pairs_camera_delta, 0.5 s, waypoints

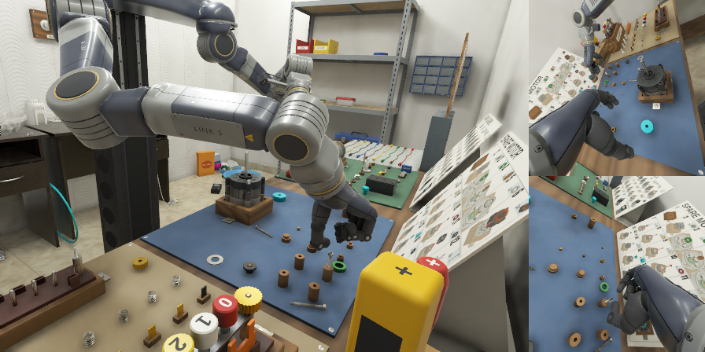R 116 120 508, -7 94 32, 84 -12 52, 9, tips 17 30 106, 18 64 107, 6 44 74, -9 40 66, -21 39 59. L 72 -79 819, -7 95 32, -4 -32 95, 86, tips 15 4 124, 24 -97 125, 7 -97 125, -10 -40 66, -21 -39 59. Base. Camera 332, 6 -95 -32

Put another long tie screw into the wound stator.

R: position x=-3 y=+30 z=+9 rotation rx=-0.2 ry=+0.1 rz=-0.1 grip=+1 thumb thumb_x=+0 thumb_y=+0 thumb_z=+0 index index_x=+0 index_y=+0 index_z=+0 middle middle_x=+0 middle_y=+0 middle_z=+0 ring ring_x=+0 ring_y=+0 ring_z=+0 little little_x=+0 little_y=+0 little_z=+0 | L: position x=+0 y=+0 z=+0 thumb thumb_x=+0 thumb_y=+0 thumb_z=+0 index index_x=+0 index_y=+0 index_z=+0 ring ring_x=+0 ring_y=+0 ring_z=+0 little little_x=+0 little_y=+0 little_z=+0 | base forward=+0 left=+0 turn_left=+0.0
